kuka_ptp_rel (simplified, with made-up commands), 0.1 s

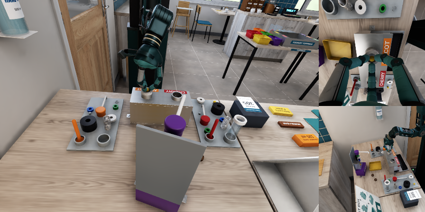R joints -3 -11 126 -24 -83 -145, 360 -30 166, 0 0 -100, -81 59 0, 16, tips 0 -16 152, 14 8 153, -14 8 153. Torso joints 802. Base. Camera 898 -80 505, -77 15 -62, 12 99 10

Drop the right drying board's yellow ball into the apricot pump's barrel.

GRIP(32.7)
SET_thumb({thumb_x 0.0, thumb_y -6.7, thumb_z 0.0})
SET_index({index_x 4.4, index_y 2.2, index_z -0.1})
SET_middle({middle_x -4.3, middle_y 2.2, middle_z -0.1})
